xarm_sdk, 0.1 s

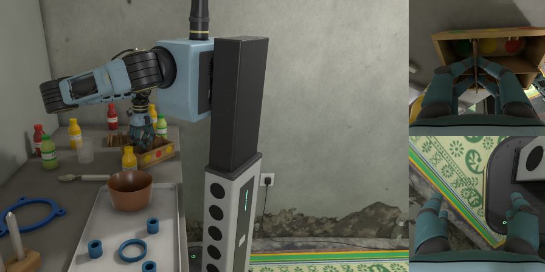R -9 -258 431, -25 0 -97, 0 100 0, 112, tips 19 -66 131, 19 66 131, -19 66 131, -19 -66 131. L 283 41 870, -4 3 -100, -16 -99 -2, 0, tips 19 4 130, 19 -9 130, -19 -7 130, -19 6 130. Base. Camera -521 812 1359, 51 -77 -38, -83 -56 3
right.set_servo_cartesian([-9.3, -257.8, 430.8, 179.9, -14.2, -179.9])
right.set_gripper_position(850)
right.move_thumb(18.6, -65.9, 131.1)
right.move_index(18.6, 65.8, 131.2)
right.move_middle(-18.6, 65.7, 131.2)
right.move_ring(-18.6, -65.7, 131.2)
left.set_servo_cartesian([283.0, 40.6, 870.5, -178.8, 2.7, -9.2])
left.set_gripper_position(0)
left.move_thumb(18.7, 4.2, 130.3)
left.move_index(18.6, -9.0, 130.0)
left.move_middle(-18.6, -7.4, 129.9)
left.move_ring(-18.6, 6.1, 129.6)
base.move(0.0, 0.0, 0.0)

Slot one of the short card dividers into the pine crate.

right.set_servo_cartesian([-9.2, -257.9, 430.8, 180.0, -14.2, -179.9])
right.move_thumb(18.6, -65.8, 131.2)
right.move_index(18.6, 65.7, 131.2)
left.set_servo_cartesian([282.3, 40.1, 863.2, -178.9, 2.6, -9.2])
left.move_thumb(18.6, -7.1, 124.5)
left.move_index(18.6, 8.8, 120.4)
left.move_middle(-18.6, 8.3, 121.7)
left.move_ring(-18.6, -9.4, 121.7)
base.move(-0.3, 0.0, 0.0)
